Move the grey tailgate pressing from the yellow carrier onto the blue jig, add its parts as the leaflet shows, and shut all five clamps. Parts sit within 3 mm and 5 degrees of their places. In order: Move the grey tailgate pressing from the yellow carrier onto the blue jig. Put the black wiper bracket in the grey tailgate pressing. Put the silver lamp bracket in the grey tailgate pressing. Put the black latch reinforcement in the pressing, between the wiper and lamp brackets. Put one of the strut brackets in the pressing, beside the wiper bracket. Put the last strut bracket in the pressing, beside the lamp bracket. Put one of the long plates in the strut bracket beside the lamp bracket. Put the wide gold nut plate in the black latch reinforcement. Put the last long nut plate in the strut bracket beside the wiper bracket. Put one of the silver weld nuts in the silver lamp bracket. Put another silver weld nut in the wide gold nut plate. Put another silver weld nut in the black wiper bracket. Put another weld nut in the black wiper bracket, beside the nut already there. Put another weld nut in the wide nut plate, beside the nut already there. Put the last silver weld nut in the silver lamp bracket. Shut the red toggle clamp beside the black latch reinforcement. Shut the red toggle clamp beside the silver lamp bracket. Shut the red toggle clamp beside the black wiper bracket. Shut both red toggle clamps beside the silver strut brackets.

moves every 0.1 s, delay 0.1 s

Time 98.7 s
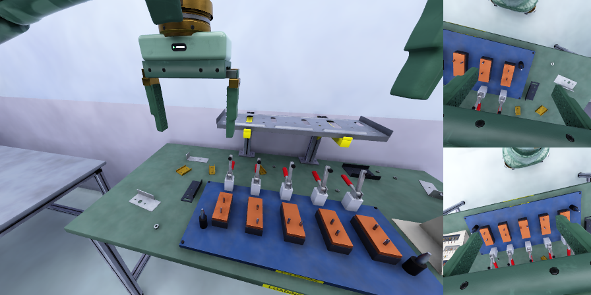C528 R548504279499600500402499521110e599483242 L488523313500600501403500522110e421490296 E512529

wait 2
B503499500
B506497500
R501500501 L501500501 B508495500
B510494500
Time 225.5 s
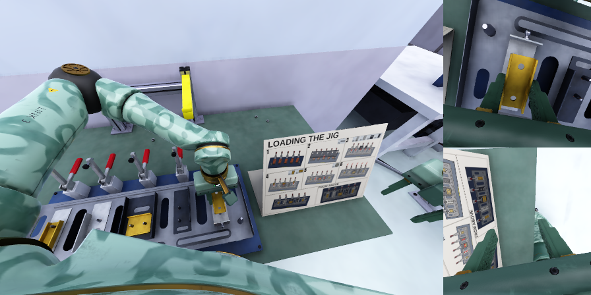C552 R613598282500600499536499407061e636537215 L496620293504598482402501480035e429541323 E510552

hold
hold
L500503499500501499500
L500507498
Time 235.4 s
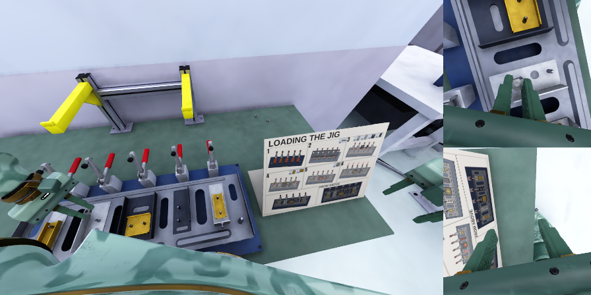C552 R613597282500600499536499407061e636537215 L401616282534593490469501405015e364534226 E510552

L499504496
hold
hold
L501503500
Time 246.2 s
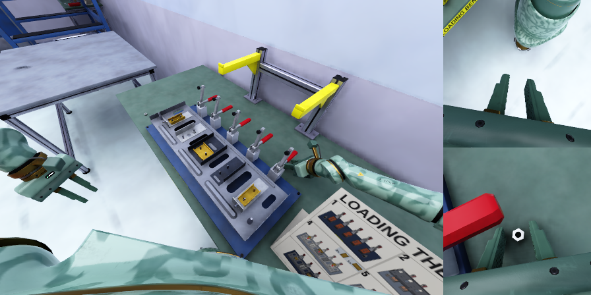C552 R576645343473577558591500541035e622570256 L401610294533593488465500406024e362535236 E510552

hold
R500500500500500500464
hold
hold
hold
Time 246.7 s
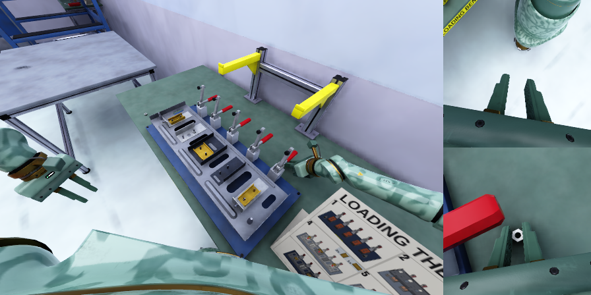C552 R576645343473577558591500541016e622570256 L401610294533593488465500406024e362535236 E510552

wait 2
R501496497
R503492494
R504488490
R506483487
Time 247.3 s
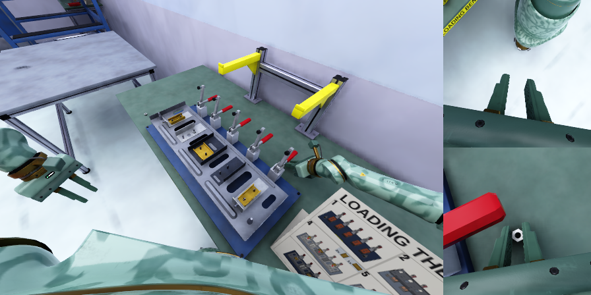C552 R576644342474577558591500541016e623569255 L401610294533593488465500406024e362535236 E510552

R506473484500498501500e515478486
R505463482499495502500
R501456481498493502500
R496451482498491502500
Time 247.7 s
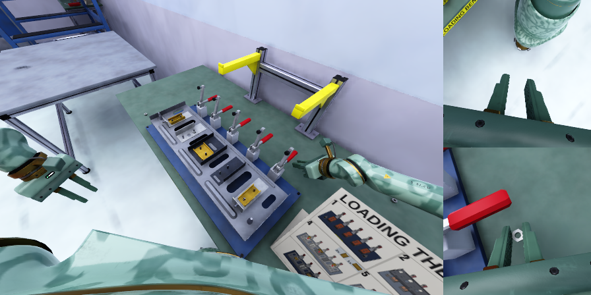C552 R579630334470577557589501545016e631557247 L401610294533593488465500406024e362535236 E510552

R491449484498489502500
R485449487498488502500
R478450490499487502500
R472452493499487502500
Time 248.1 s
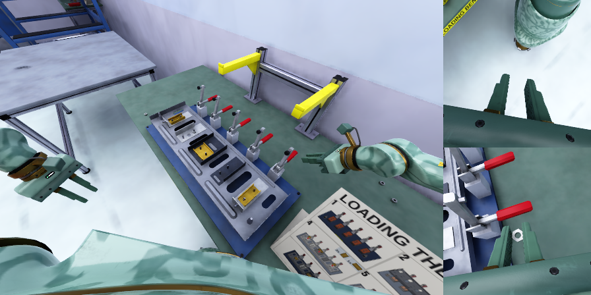C552 R574608328460577550581504559016e634548242 L401610294533593488465500406024e362535236 E510552

R466456497499487502500
R460461501499486502500
R455468504500486502500e489492533
R451474507500486502500e485493539
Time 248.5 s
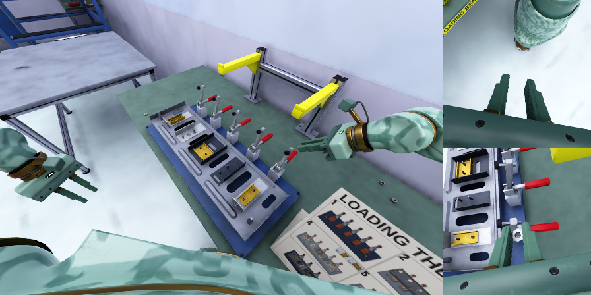C552 R561591327450576541569506572016e633545249 L401610294533593488465500406024e362535236 E510552

R449482509500486501500e480497543
R448489511501487501500e476500543
R448494513502487501500
R448501514502487501500
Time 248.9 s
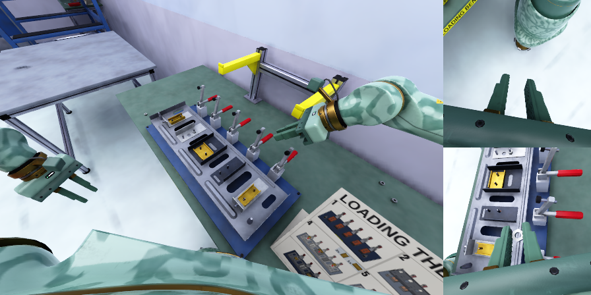C552 R539583331441575530553507585016e624543267 L401610294533593488465500406024e362535236 E510552

R449507515502487500500
R450511515502488500500
R452516515502489500500
R453520514502489499500
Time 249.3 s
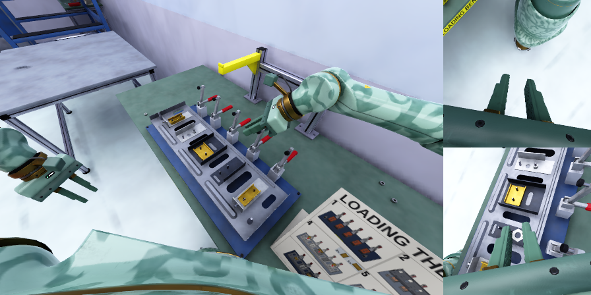C552 R516586338436575519535506594016e609546284 L401610294533594488465500406024e362535236 E510552

R455523514502490499500
R457526515502491499500
R459530514502491499500
R461533514503492499500
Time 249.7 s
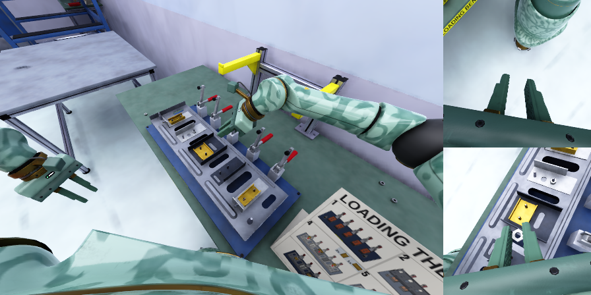C552 R496596344435575510519504598016e589551296 L401610294533594488465500406024e362535236 E510552

R463536514503495498500
R466536513502497498500
R473532510502499498500
R482525507
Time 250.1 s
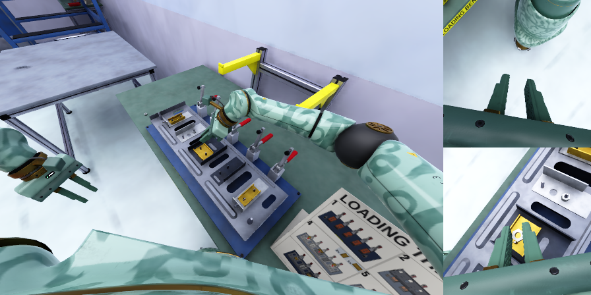C552 R479611350436576505509501600016e567558300 L401610294533594488465500406024e362535236 E510552

R492514504
R499505502
hold
hold
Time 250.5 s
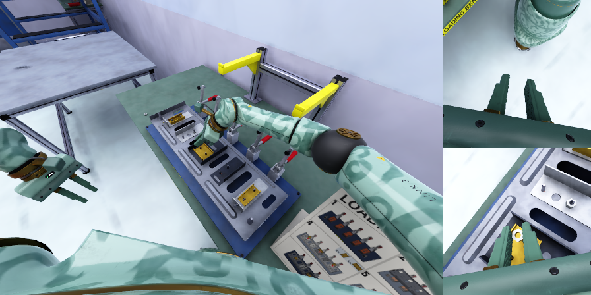C552 R474618352437577506510500600016e559561299 L401610294533593488465500406024e362535236 E510552

hold
hold
R501504501500501500500
R502508503500502500500
R502510502500502500500
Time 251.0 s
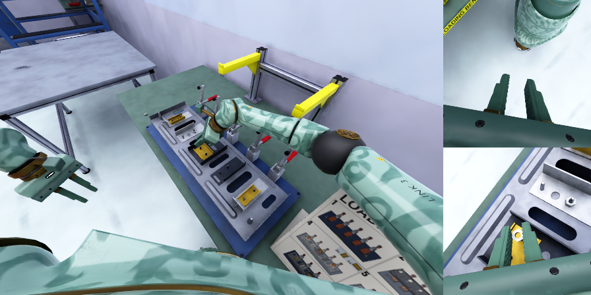C552 R474619353437577507511500599016e559562299 L401610294533593488465500406024e362535236 E510552

R501510501
R501509500
R500508500
R500508500
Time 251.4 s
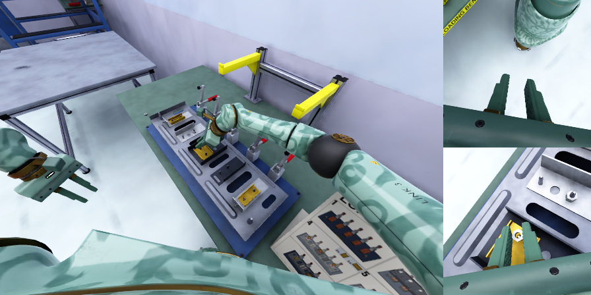C552 R475623353437577508512500599016e558564298 L401610294533593488465500406024e362535236 E510552

R500508499
R500508499
R500508500
R500505500
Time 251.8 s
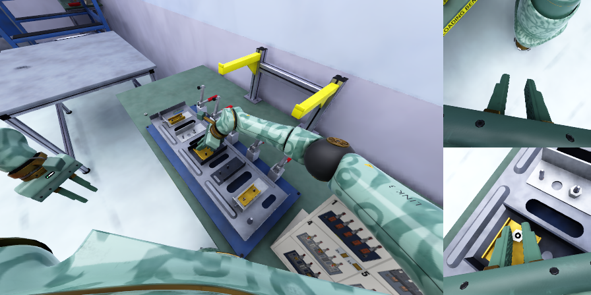C552 R475627353437577508512500599015e556566297 L401610294533593488465500406024e362535236 E510552

R500502500
hold
hold
R501500500500500500510
R501500500500500500509
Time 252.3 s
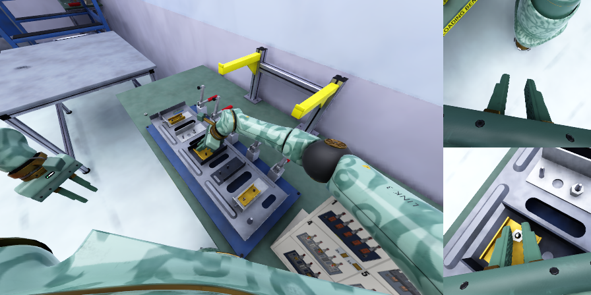C552 R475628353437577508512500599015e555567297 L401610294533593488465500406024e362535236 E510552

hold
hold
hold
R504495499
R508490498
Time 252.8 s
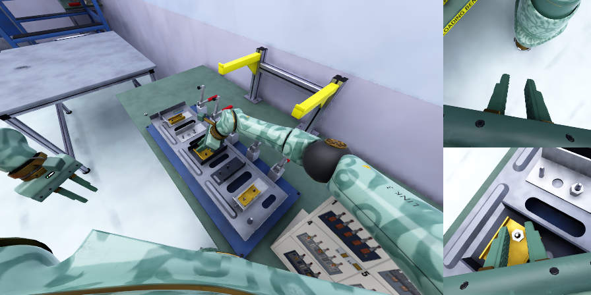C552 R475628353437577508512500599024e556567297 L401610294533593488465500406024e362535236 E510552

R513484498
R518480497499500500500
R523474493497503499500
R528472488495507497512
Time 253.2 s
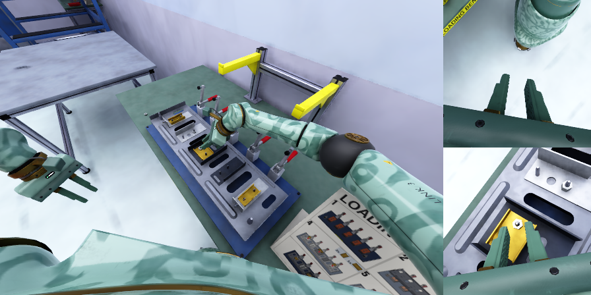C552 R483619351438578508514501599024e568562298 L401610294534593488465500406024e362535236 E510552

R534471484494510496500
R539471482492511496500
R542472481491512496500
R544475482491513496500
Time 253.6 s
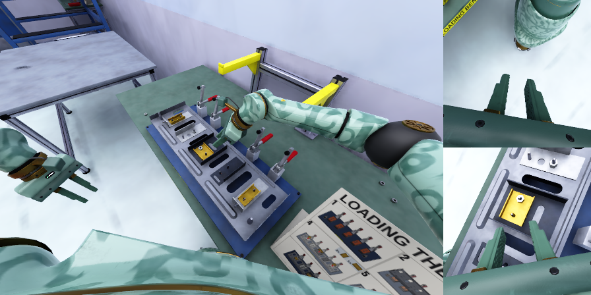C552 R497608345443581509528509595036e582554297 L401610294534593488465500406024e362535236 E510552

R546478484492514495500
R548481486491515494500
R550483487491516494500
R551486488491517495500
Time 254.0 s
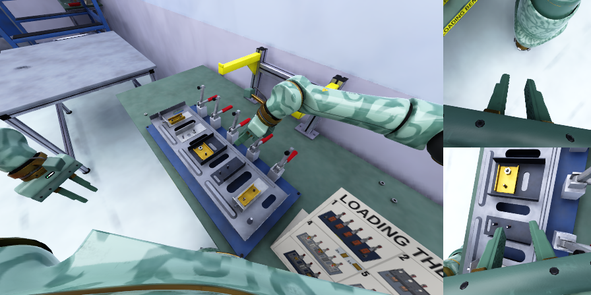C552 R520597338453587511552518583036e603543289 L401610294534593488465500406024e362535236 E510552

R552488489492517495500
R553491491492518494500
R553494492492519494500
R554496493493520494500
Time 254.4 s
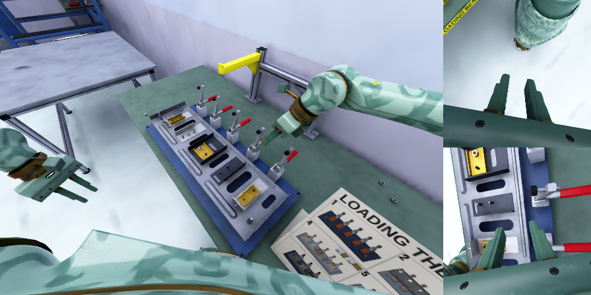C552 R540594334461591512572521566036e613538281 L401610294534593488465500406024e362535236 E510552

R555498493494520493500
R555501494494521493500
R555503495495521494500
R555506495496522494500
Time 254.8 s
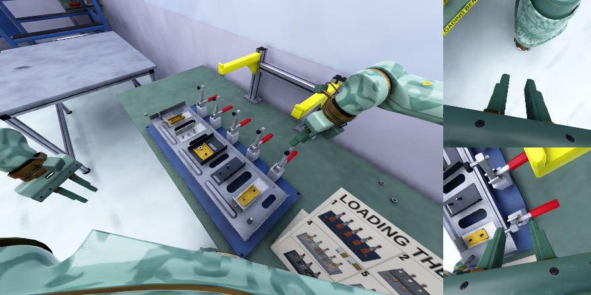C552 R564593331474596514590519539036e623535270 L401610294534593488465500406024e362535236 E510552

R555508496496522494500
R555509496497522494500
R554511496498521494500
R553513496499521494500
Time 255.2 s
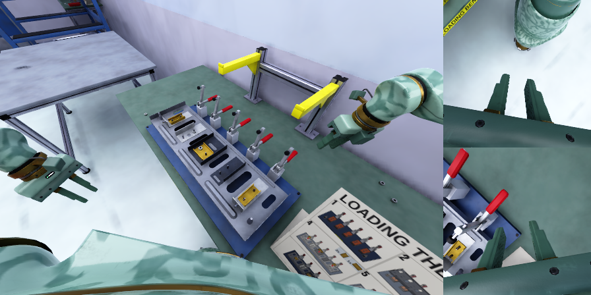C552 R588597329487598516599512507036e629535259 L401610294533593488465500406024e362535236 E510552

R553515496500521494500e507501484
R552517496500521495500
R551518496501521495500
R550520495502520495500
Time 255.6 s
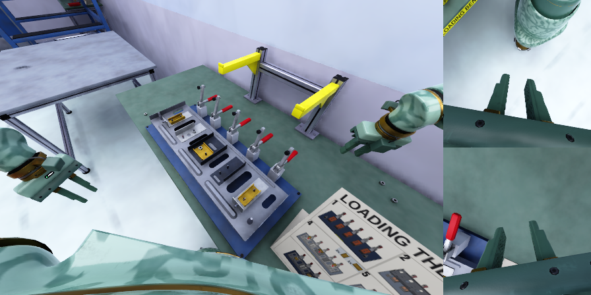C552 R611604327499599517597505475036e632536252 L401610294533593488465500406024e362535236 E510552

R550521494502519495500
R549522495503519495500
R548524494503518495500
R546525493504517495500
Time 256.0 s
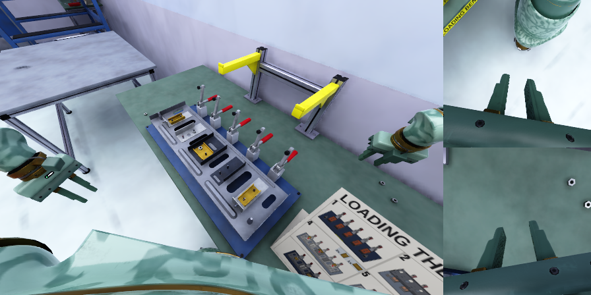C552 R632614325511598519585500448036e634540247 L401610294533593488465500406024e362535236 E510552

R546526493504516496500
R545528492504515496500
R543529491504514496500e499510501
R541529491505512497500e498509503
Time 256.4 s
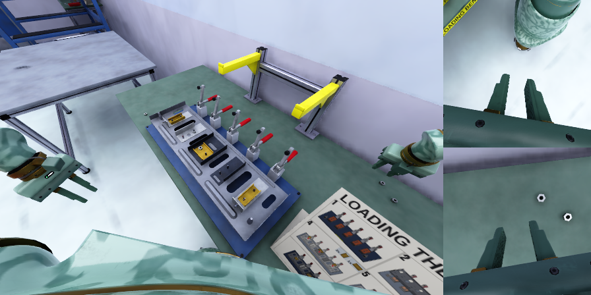C552 R653626321522596519570498429036e634544245 L401610294533593488465500406024e362535236 E510552

R534524492504510498500e497510502
R524518493503507498500e498510503
R512510497
hold
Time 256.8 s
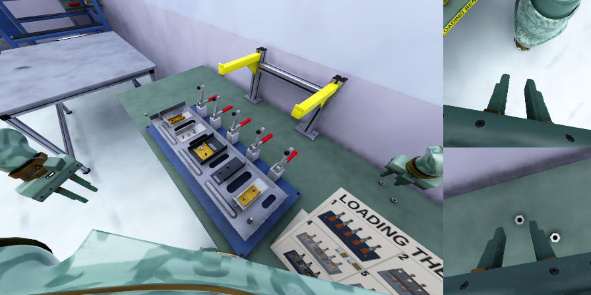C552 R666636318527594521560500420036e633549246 L401610294533593488465500406024e362535236 E510552

R500500500
hold
R500500500500503500500
R500503501500515500500
R501505502500527500500
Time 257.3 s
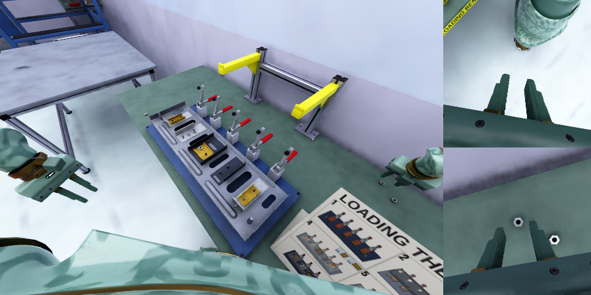C552 R666636318528594520556500417036e632550248 L401610294533593488465500406024e362535236 E510552

R500506502500533500500
R500507501500531499500
R503512501500519499500
R506517501
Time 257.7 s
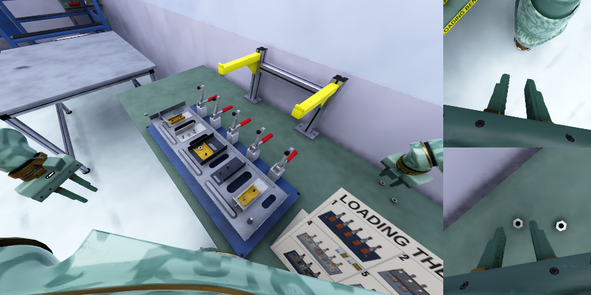C552 R667639318534594506518500402036e629553255 L401610294533593488465500406024e362535236 E510552

R505516500500501500500
R503510500
hold
R500501500
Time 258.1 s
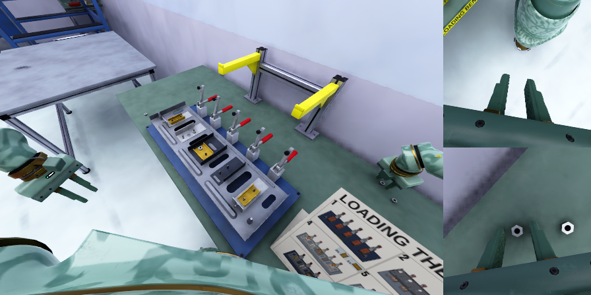C552 R669645319534594504512500401036e626557259 L401610294533593488465500406024e362535236 E510552

hold
hold
R500499500500500500464
hold
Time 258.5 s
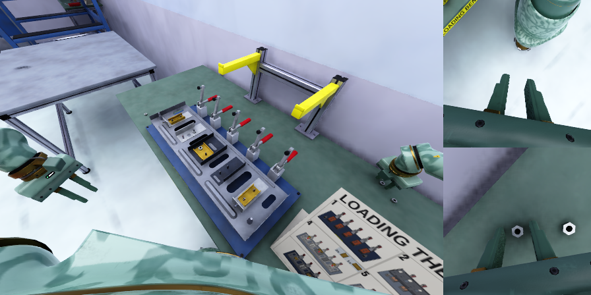C552 R669646319534594504512500401036e626558259 L401610294533593488465500406024e362535236 E510552

hold
hold
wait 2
R499496499
R498493499
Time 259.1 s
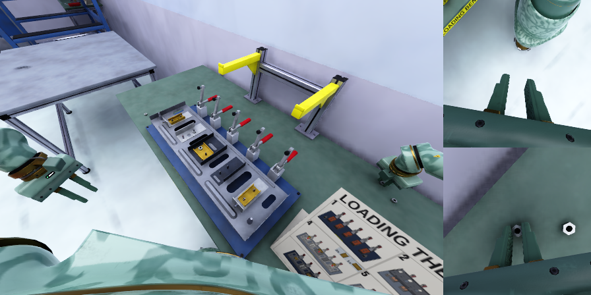C552 R669646319534594504512500401015e626557259 L401610294533593488465500406024e362535236 E510552

R496488499
R492483499500499500500
R480480497500494500500
R466480496500488500500
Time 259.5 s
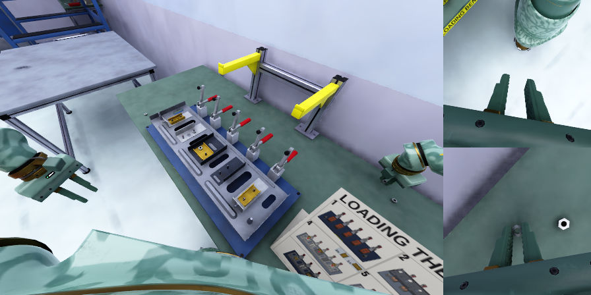C552 R667641318534594505513500401015e628554256 L401610294533593488465500406024e362535236 E510552

R456482494499483500500
R449485494499480500500
R446488495499478500500
R446489495499476501500e504491489
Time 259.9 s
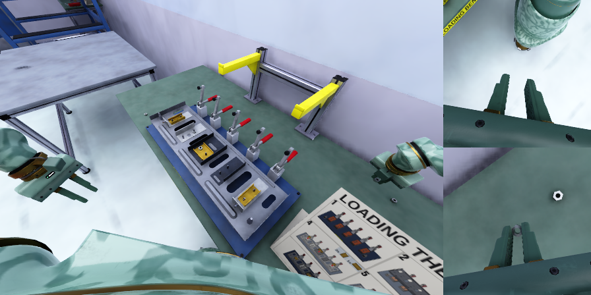C552 R648633317533594513536500407015e633547247 L401610294533593488465500406024e362535236 E510552

R445489496499474501500e503492492
R444489497499473500500e502495495
R444490497499472500500e501498498
R444490498500471500500e499497504
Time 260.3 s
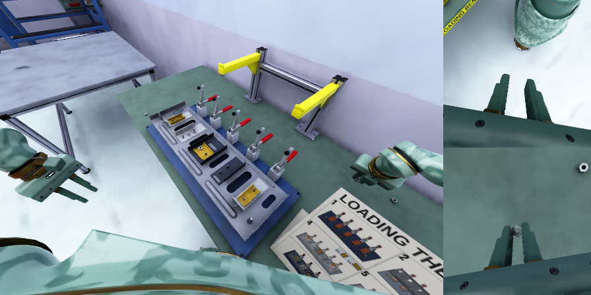C552 R624627315526594523569499427015e635544243 L401610294533593488465500406024e362535236 E510552

R443490499500470500500
R443489500499469501500
R443489500499469501500
R443490501499469500500
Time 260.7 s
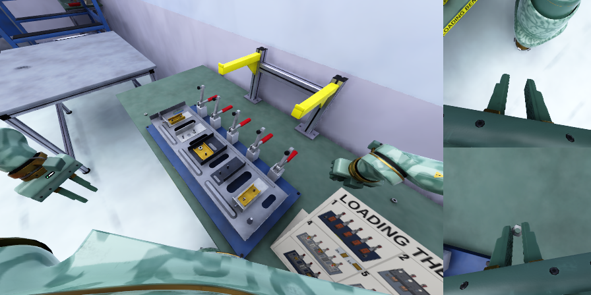C552 R599623314513594532593499464015e634543246 L401610294533593488465500406024e362535236 E510552

R442490502500469500500e491496526
R442490502500469500500
R442490502499469500500
R443491503499470500500
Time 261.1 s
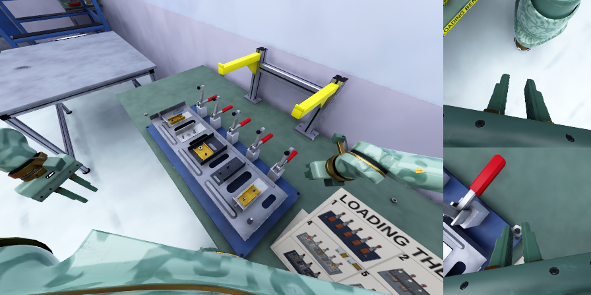C552 R571618315496594535599498517015e628542260 L401610294533593488465500406024e362535236 E510552

R443492505500471500500e478495537
R443493506500471501500e473495538
R443494508499472501500e471495537
R444496509499473500500
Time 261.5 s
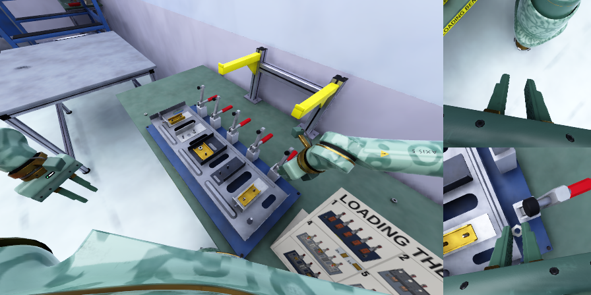C552 R546614317481594529582499558015e617539277 L401610294533593488465500406024e362535236 E510552

R444499512500475500500
R445502514500477501500
R447505516500478501500
R450509517500480500500
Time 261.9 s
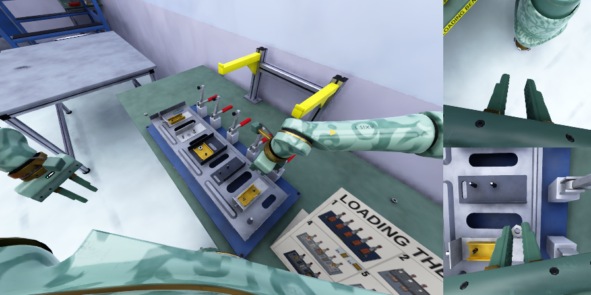C552 R524614322473594520558499581014e604540289 L401610294533594488465500406024e362535236 E510552

R460511516500485500500
R472510514501490501500
R485506508501495501500
hold
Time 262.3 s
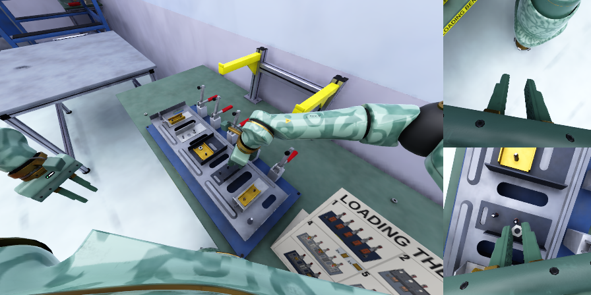C552 R507619328469594513537499593015e588544297 L401610294533593488465500406024e362535236 E510552

hold
hold
hold
hold
R499502498
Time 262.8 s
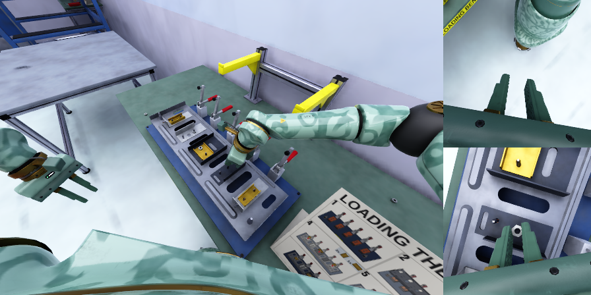C552 R505619329468594514536499593015e586544297 L401610294533593488465500406024e362535236 E510552

R498505496
R498508497
R499510499
R500510500500500501500
